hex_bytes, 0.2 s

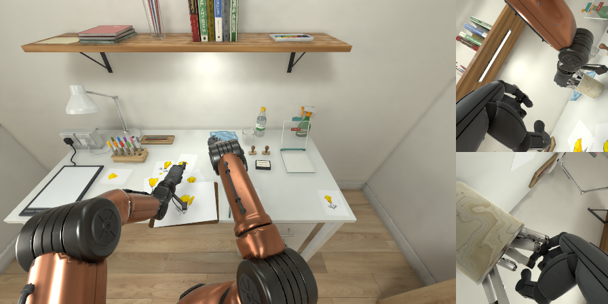R -56 641 796, 39 23 89, -90 -8 42, 7, tips 15 25 91, 15 53 92, 5 36 61, -9 34 54. L -194 583 500, 0 71 70, -29 67 -68, 15, tips 14 -20 90, 14 -59 92, 5 -36 62, -8 -34 56. Camera 770, 0 68 74, 100 0 0

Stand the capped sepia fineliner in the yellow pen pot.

7B78037E7800800800EBF800800800800800800800800800800800800800800800800800800CF1800800800800800800800800800800800800
